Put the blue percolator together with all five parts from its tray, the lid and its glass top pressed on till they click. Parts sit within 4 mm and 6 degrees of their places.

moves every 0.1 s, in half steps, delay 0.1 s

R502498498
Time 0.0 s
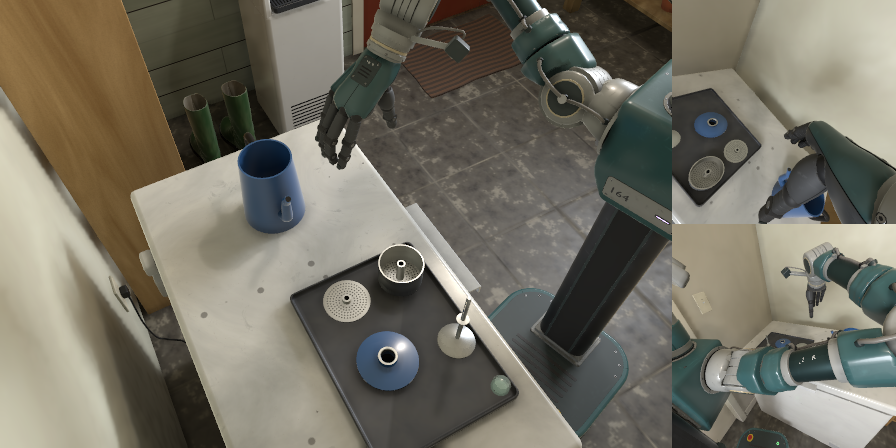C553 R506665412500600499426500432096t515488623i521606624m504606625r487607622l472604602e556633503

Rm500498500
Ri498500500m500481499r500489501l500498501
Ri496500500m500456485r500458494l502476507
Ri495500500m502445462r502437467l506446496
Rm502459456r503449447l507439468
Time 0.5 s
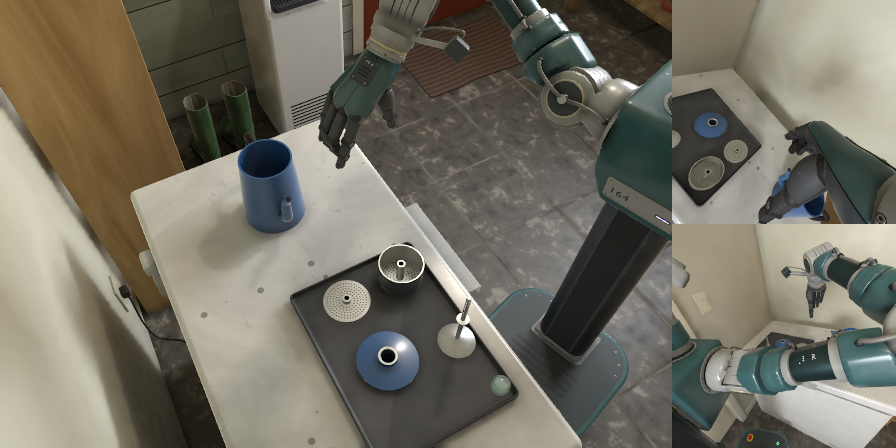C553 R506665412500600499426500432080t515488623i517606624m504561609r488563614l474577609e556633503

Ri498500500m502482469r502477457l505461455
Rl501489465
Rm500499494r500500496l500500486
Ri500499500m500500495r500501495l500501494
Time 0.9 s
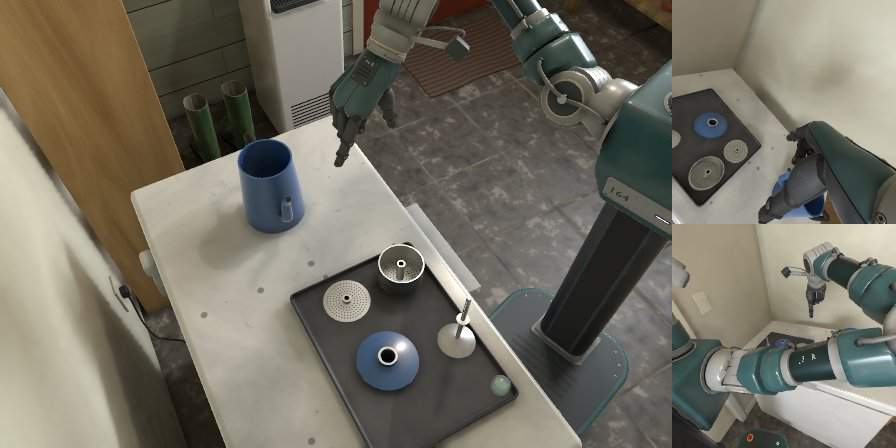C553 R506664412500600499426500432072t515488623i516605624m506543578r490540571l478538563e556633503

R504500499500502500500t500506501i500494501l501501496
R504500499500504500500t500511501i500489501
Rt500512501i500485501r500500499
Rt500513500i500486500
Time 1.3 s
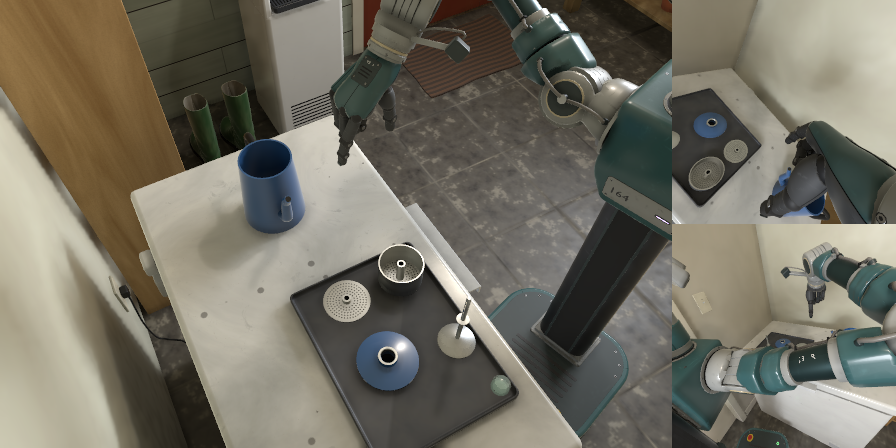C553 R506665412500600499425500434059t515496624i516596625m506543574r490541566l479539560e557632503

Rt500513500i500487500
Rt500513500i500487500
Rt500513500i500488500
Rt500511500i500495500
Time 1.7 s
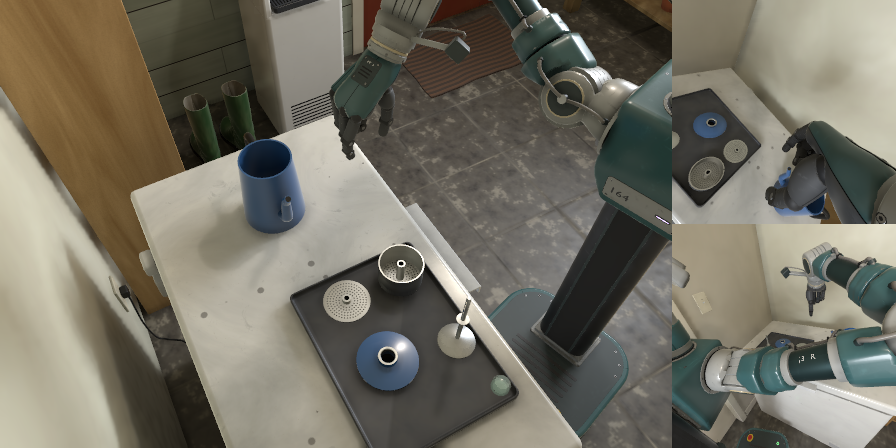C553 R506665412500600499425500434032t515513624i516577625m506543574r490540566l479539560e557632503

Rt500508500i500496500
R504498499t500507499i500489498m500500499r500500499l500500499
Rt500499500i499498500m500500501r500499500l500499500
Rt500504499i500496499m500500501r500500499
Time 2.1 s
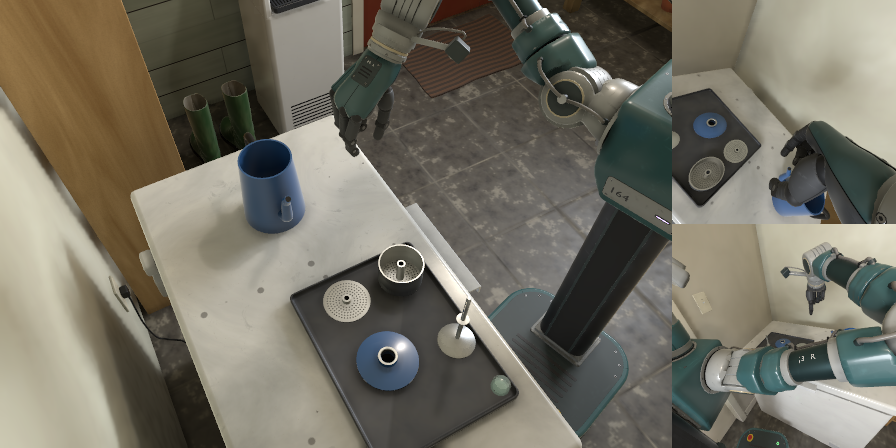C553 R506665412500600499425500434019t515522624i516569624m506543573r490540566l479539559e557632503

Rt500499500i500504501r500500501l500500501
hold
B499499500
B491494500
Rr500500499 B479484500
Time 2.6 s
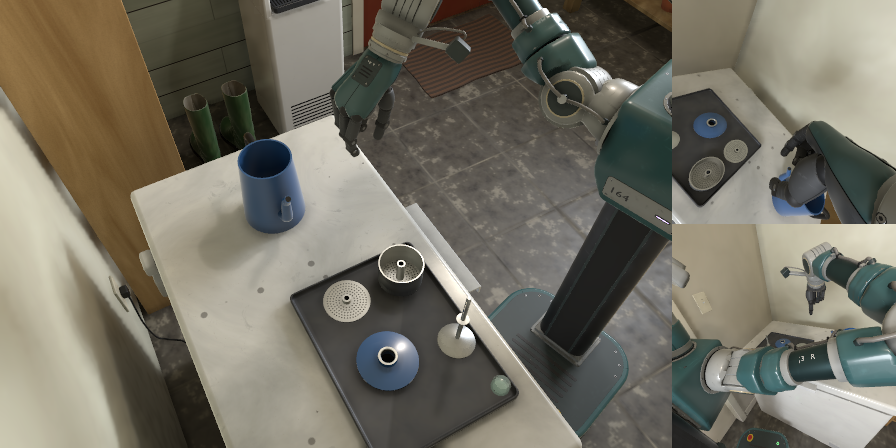C553 R507665412500600499425500434021t515522624i516572625m506543575r490540567l478539560e557632505

B466475500
B460470500
R505498505 B461471500
B469477500
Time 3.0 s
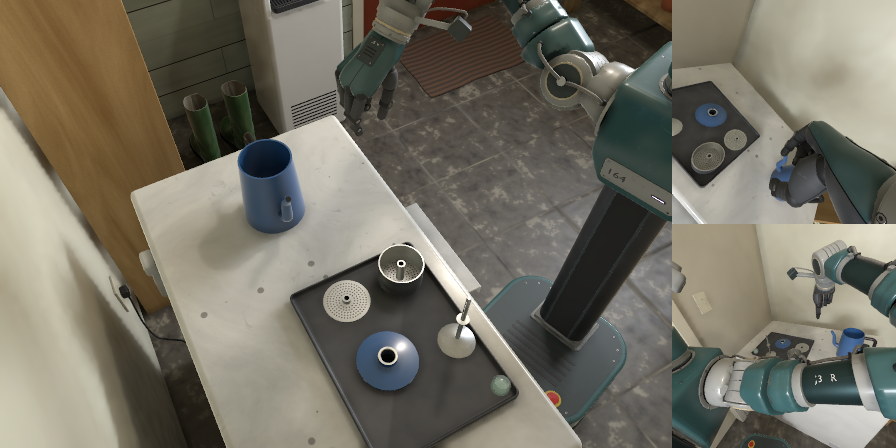C553 R510664430500600499425499433022t515521624i516572625m506543575r490540566l478539560e561633523

B483487500
hold
hold
hold
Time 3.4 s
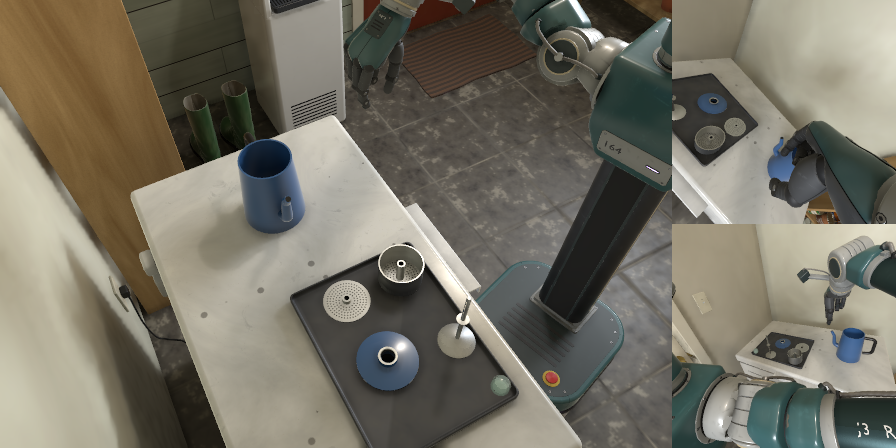C553 R512664437500600499425499433022t515521624i516572625m506543575r490540566l478539560e561631528

hold
hold
hold
hold
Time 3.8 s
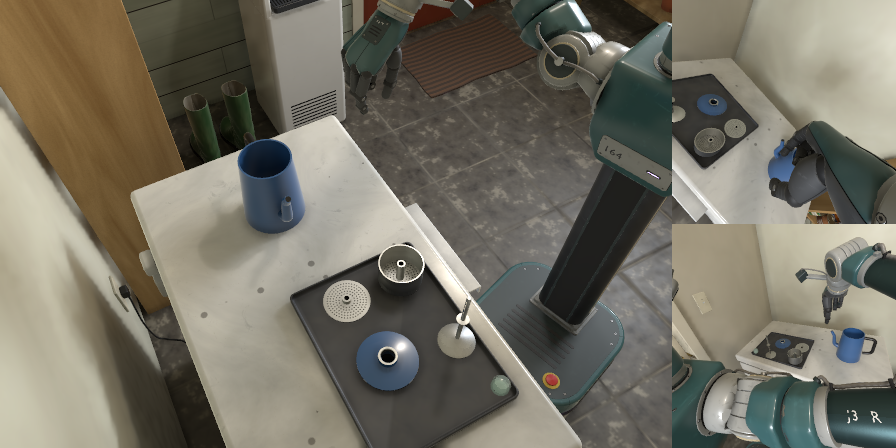C553 R511665436500600499425500433022t515521624i516572625m506543575r490540566l478539560e561632528

hold
hold
R502502500
R499506504496502497500
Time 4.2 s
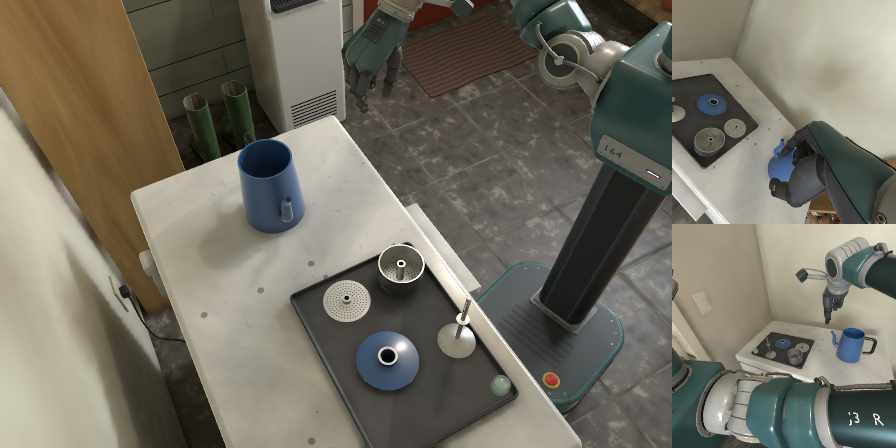C553 R511664436500600499425500434022t515521624i516572625m506543575r490540566l478539560e561632528

R495512505495506495500e490530510
R493518507491508492500e484542511
R491526504490510488500e477554512
R489534502488510486500e474564511
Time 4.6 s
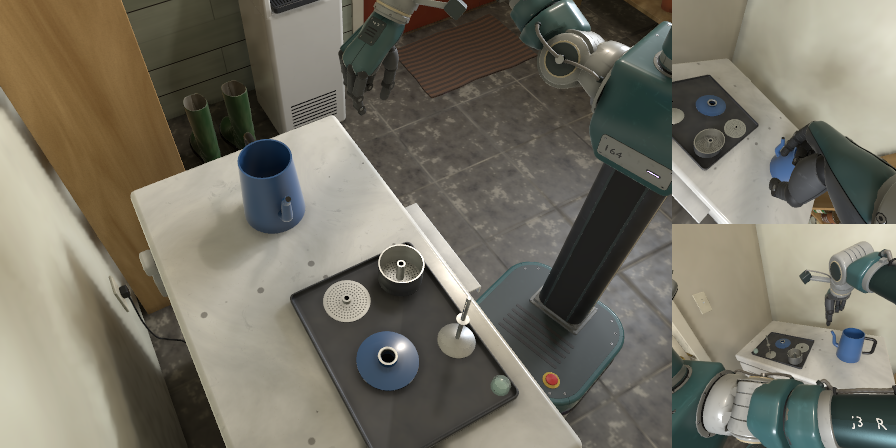C553 R510668438505600494423500437022t515521624i516572625m506543575r490540566l478539560e558640530

R491542494489510484500e466574506
R493548484487510483500e460580497
R497552471487508481500e454586487
R502554456489506480500e447586476
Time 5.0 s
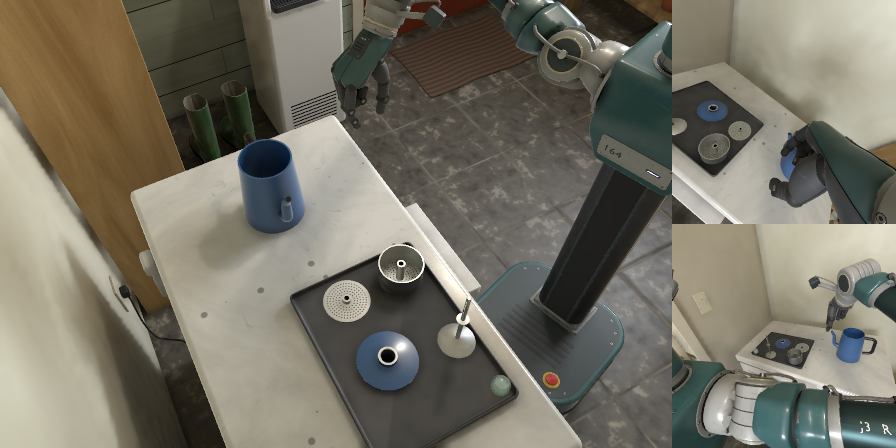C553 R508677436516597484418504442022t515521624i516572625m506543575r490540566l478539560e550656530

R507554440491504480500e440580461
R514552423493500480500e438578448
R523546409495498483500
R533538398499496486500e434564417
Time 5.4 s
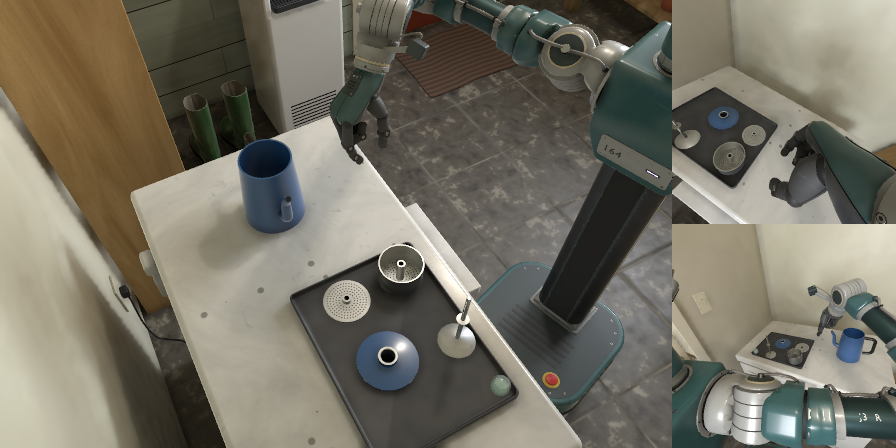C553 R510688422530593479419513443022t515521624i516572625m506543575r490540566l478539560e537674518

R543528390501492492500e441530414
R552516385505490497500e442508404
R560512383508488501500e445498388
R563506390509490508500e454492386
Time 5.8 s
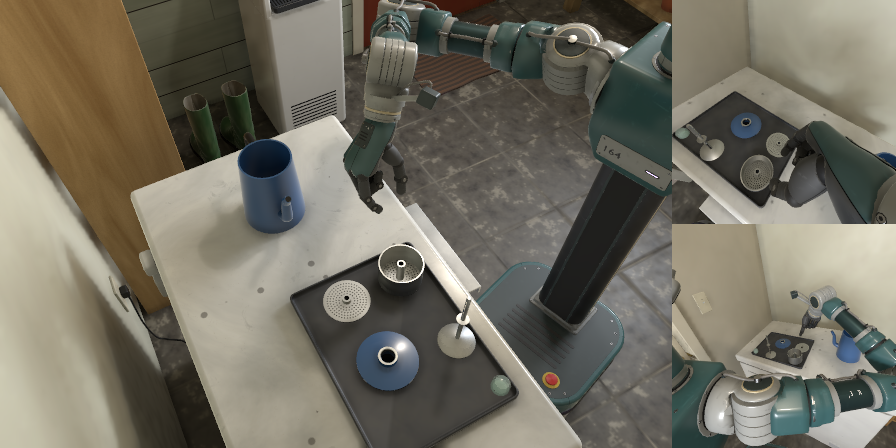C553 R519694400536592483423519439022t515521624i516572625m506543575r490540566l478539560e524678496

R567498399510490514500e462482383
R568492409511492518500e471466391
R564488418511492520500e481454395
R560488428508494522500
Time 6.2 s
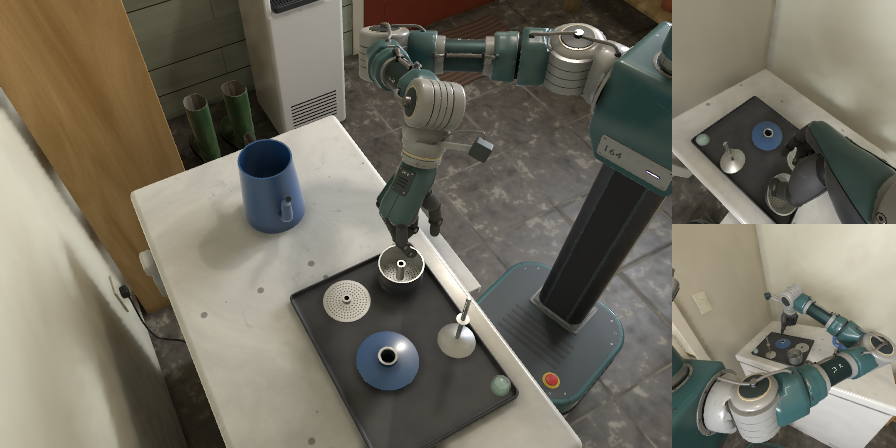C553 R531693379528596492426516435022t515521624i516572625m506543575r490540566l478539560e518672473

R554490439508496524500e498452412
R546488449506496523500e503448427
R540486461504498523500e507450440
R534490468502498521500e510460447
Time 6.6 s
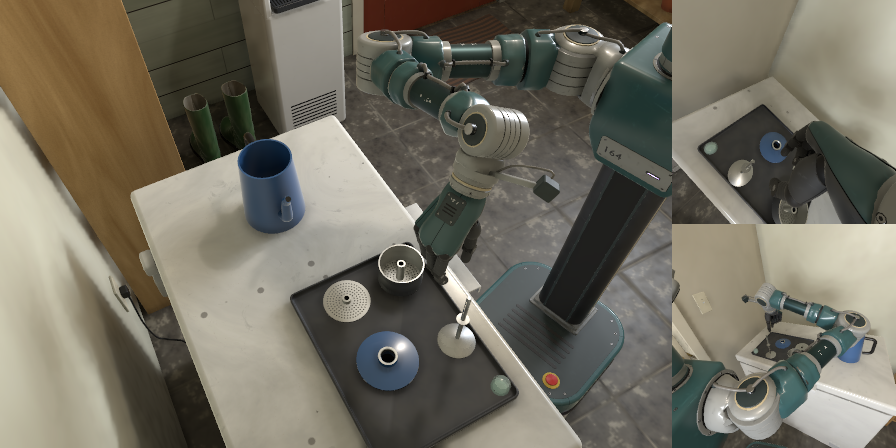C553 R541691367512599498426508433022t515521624i516572625m506543575r490540566l478539560e518662456

R527492476503498517500e509466461
R517494483502500513500e507478473
R512496490501500508500e505488483
hold
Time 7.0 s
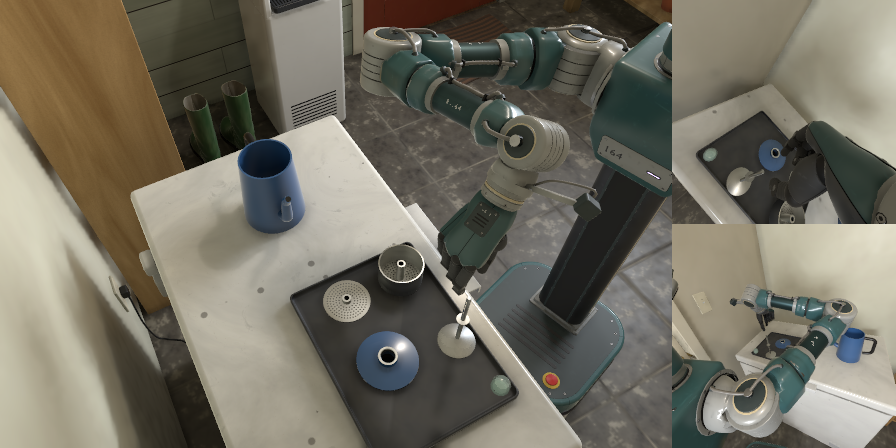C553 R545690363501600500426500433022t515521624i516572625m506543575r490540566l478539560e520656449

hold
hold
R504512499t500504500i499495500
R507526497
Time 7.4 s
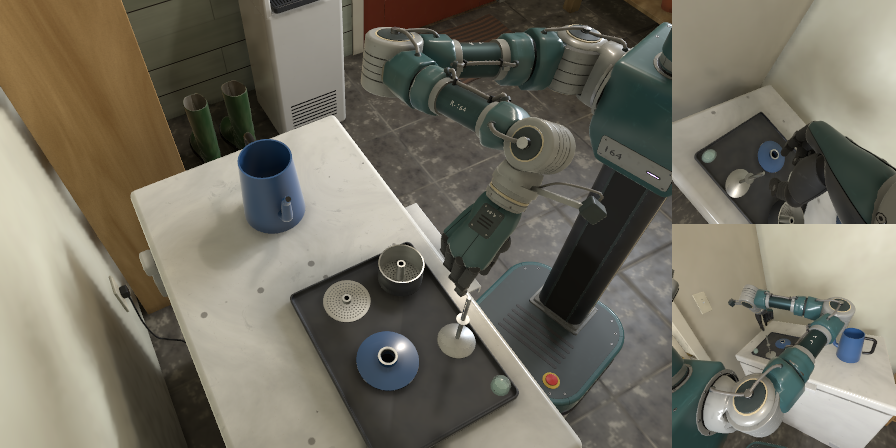C553 R545691363500600500426500433021t515522624i515572625m506543575r490540566l478539560e520657449

R507540497i500495500
R506548499t500503501i500495500
R504554499i500495500
R504552501t500503500i500495500
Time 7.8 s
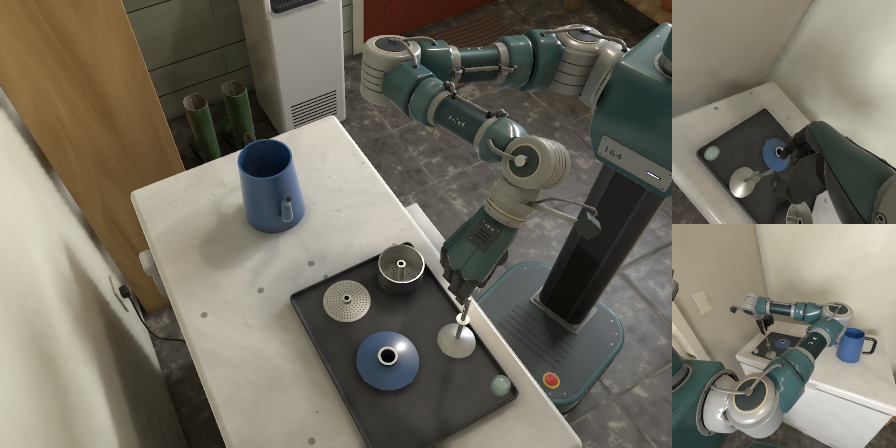C553 R546699362500600500426500433014t515526624i515566626m506543575r490540566l478539560e519660449

R502544500t500505500i501494500
R504532501t500506500i501494500e497512508
R504516499i501494500
R504504501500500500500t499505500i500494500
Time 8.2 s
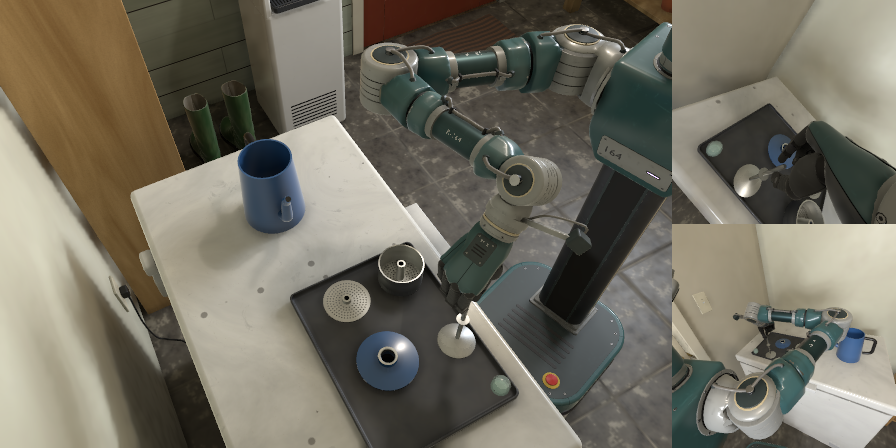C553 R546707362500600500426500433005t515531625i516559626m506543575r490540566l478539560e519665449

Rt499505500i500494500
Rt500506500i501494500
Rt500504500i500497500
R502500498t501505498i501494498m500500499l501500499
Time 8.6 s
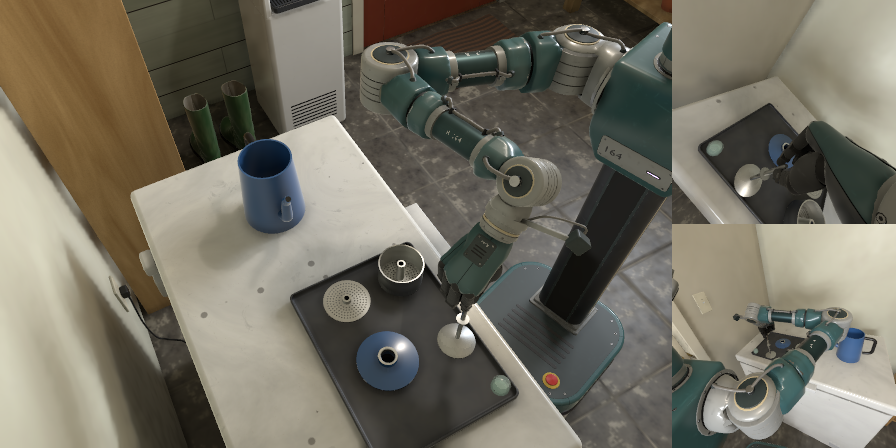C553 R546707362500600500426500433000t515535625i516554626m506543575r490540566l478539560e519665449

Rt501507497i501492497m500500497r500500497l501500497
hold
Rt501509497i502491497m500500497r500500497l501500497
Ri501494498m500500497r500500497l500500497
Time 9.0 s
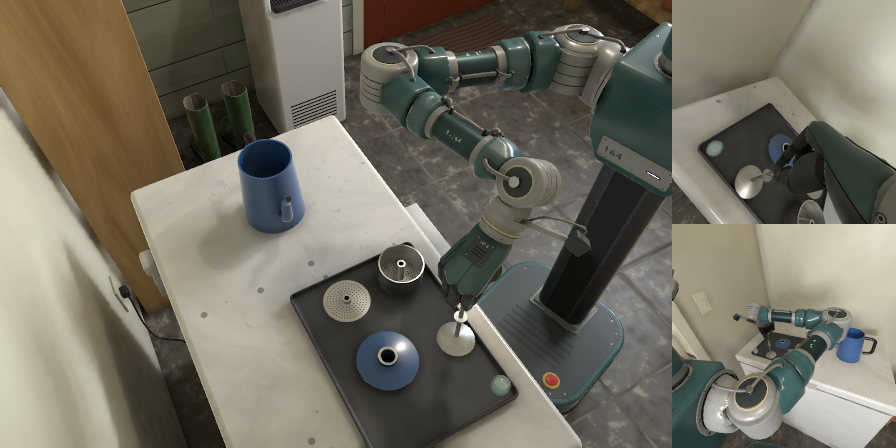C553 R546707362500600500426500433000t515538624i517550625m506543572r490540563l479539557e519665449

Rt501507498i501494498m500500497r500500497
Rm500500497r500500497l500500498
Ri501494498m500500497r500501498l500501498
Rm500500497r500501498
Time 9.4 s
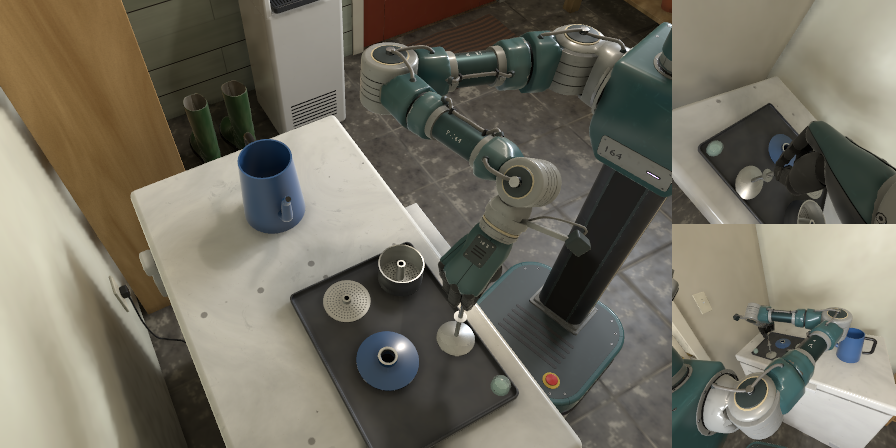C553 R546707362500600500426500433000t515539624i517550625m506544568r490540559l479540554e519665449

Rm500500497
Rt500503500i500497499m500501498r500501499l500501499
Rm500501500r500501500l500501500
Rt500503499m500500502r500501501l500500501
Rt500503499i500498499
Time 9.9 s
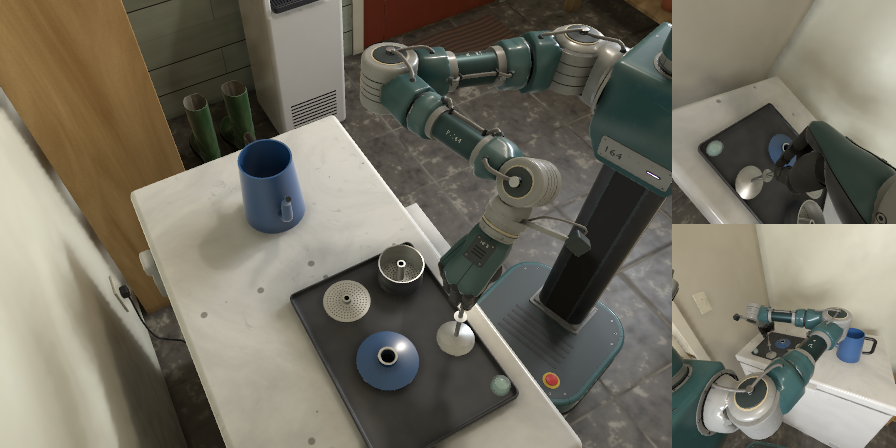C553 R546707362500600500426500433000t515538624i517550625m506544565r490541558l478541553e519665449

R504500501500498500500t500497500i500504501m500499504r500500502l501499502
R504500501500496500500t500490500i499514501m500500506l501499504
R502498500500496500500t500486500i498519500m500500506r500497504l500500503
R502496500i498515499m500500505r500498504l500500503
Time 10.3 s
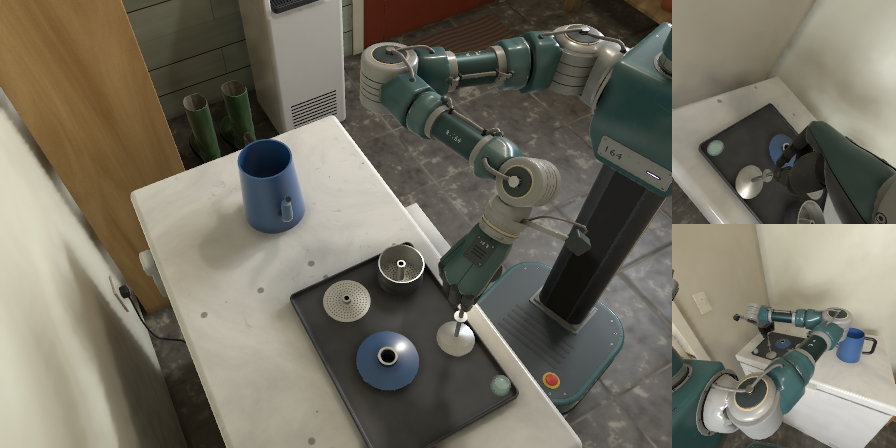C553 R546708362500600500427500431003t515533624i516558626m506543571r490541561l479540556e519665450

R502486500m500500502
R502474500m500500501r500500502
R500460498500502500500l500500501
R500460498r500501501
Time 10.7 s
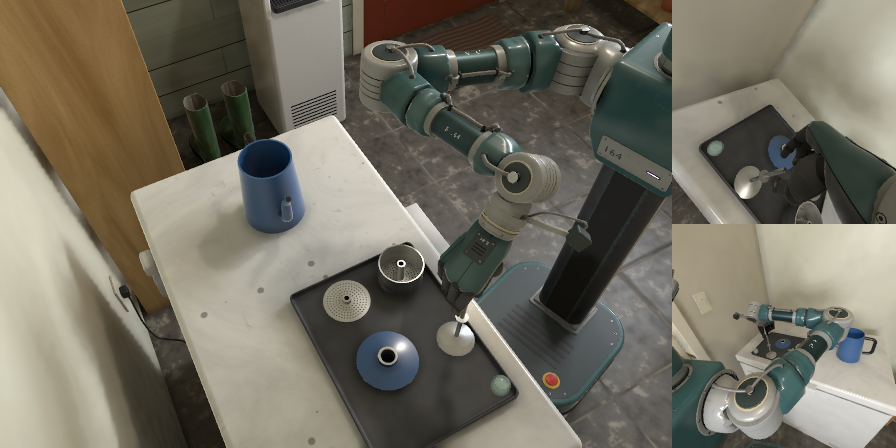C553 R546704362500600500427500431017t515524624i515569625m506544574r490539565l479540558e519663450

R500474498500504500500r500501501l500499501
hold
R502498498
hold
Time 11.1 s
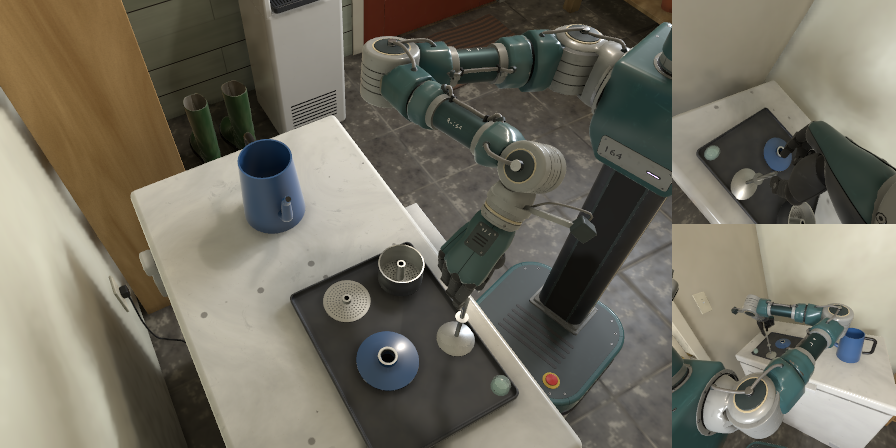C553 R545700362501600500426500433017t515524624i515569625m506544574r490540566l478539559e519661449

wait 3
R503506507t500503500i500497500
R504516513t500504500i500496500
R504526511t500504500
R503530505t500504500i500496500
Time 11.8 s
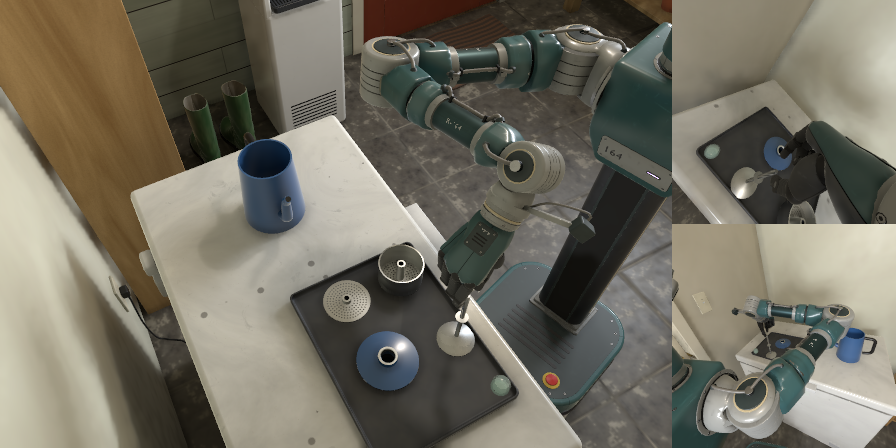C553 R545702364500600500426500433013t515527624i515567625m506544574r490540566l478539559e519663451

R504528501t500503500i500496500
R504522501t500503500i500496500
R504514501t500503500i500496500
Rt500503500i501496500
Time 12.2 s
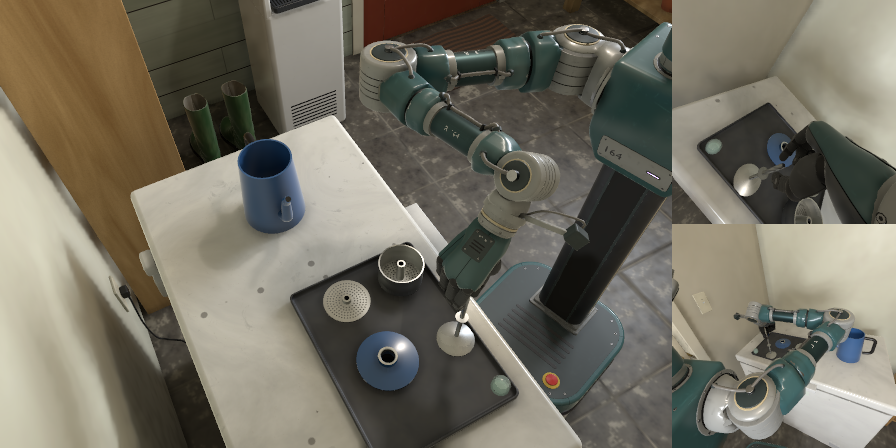C553 R545707364501600500426500433008t515530624i515563625m506544574r490540566l478539559e519665451

R502500500t500503500i501496500
Rt500504500i501496500
Ri500496500
Rt500504500i500496500
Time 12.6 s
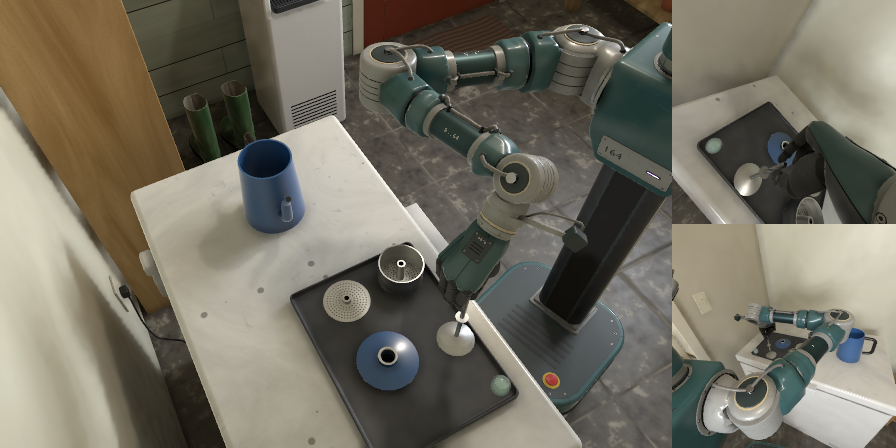C553 R545707364501600500426500433001t515535624i516558625m506544574r490540566l478539559e519666451

Rt500504500i500496500
Rt500501499i500498499
Rt500505498i501494498m500500498r500500499l501500499
Rt500506497i501493497m500500497r500500497l501500497
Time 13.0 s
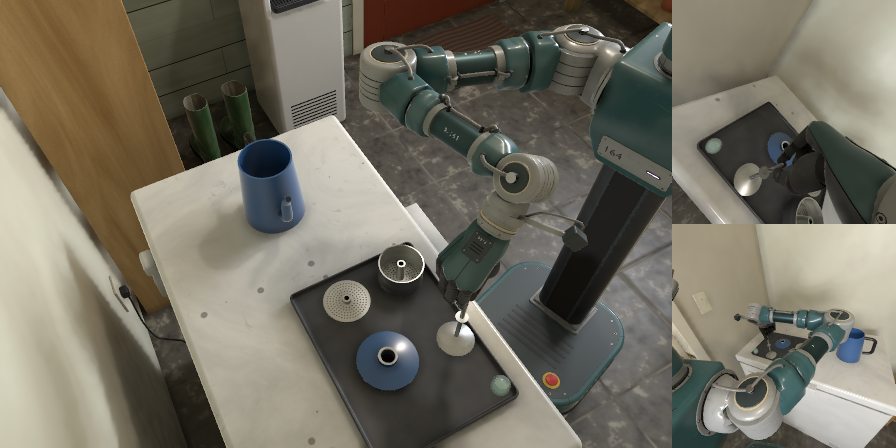C553 R545707364500600500426500433000t515536624i516556626m506544574r490540566l478539559e519666451

Rt501507498m500500497
Rm500500497r500500497l501500497
Rm500500497r500500497l500500498
Rm500500497l500500498
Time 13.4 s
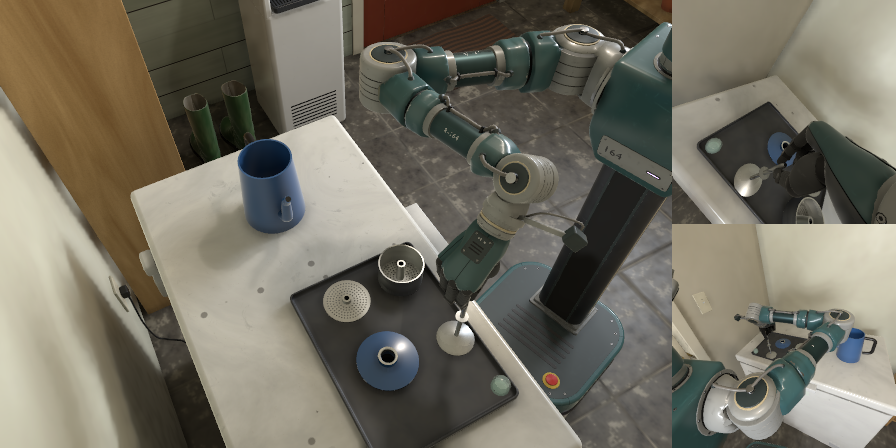C553 R545707364500600500426500433000t515536624i516555625m506544570r491540562l479539556e519666451

Rm500500497r500500497l500501498
hold
Rm500500497r499501498l500501498
hold
R502490500
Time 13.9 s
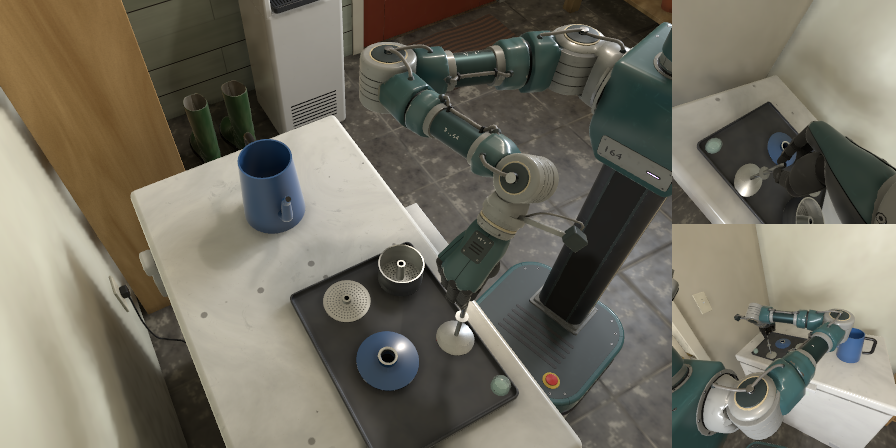C553 R545707364501600500426500433000t515536624i516555625m506544566r490541558l479540553e519666451

R502480502m500501498r500501499l500501499
R492464511e499480518
R480452521e498476532
R463442536e498474553
